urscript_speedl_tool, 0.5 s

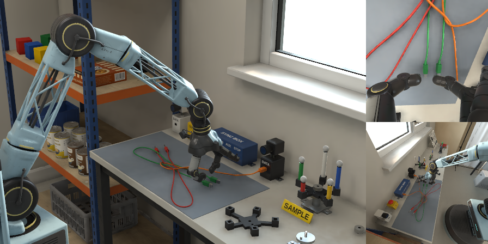R 86 901 1788, 13 98 13, 68 -18 71, 24, tips 0 -25 158, 30 125 157, 0 22 160, -30 122 159. Camera 1688, 0 37 93, 100 0 0

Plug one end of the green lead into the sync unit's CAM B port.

speedl(in_tool([0.013, -0.009, 0.054, 0.06, 0.01, -0.01]), a=5)
rq_move(215)
set_thumb([0.000, 0.000, 0.000])
set_index([0.000, 0.000, 0.000])
set_middle([0.000, 0.000, 0.000])
set_ring([0.000, 0.000, 0.000])
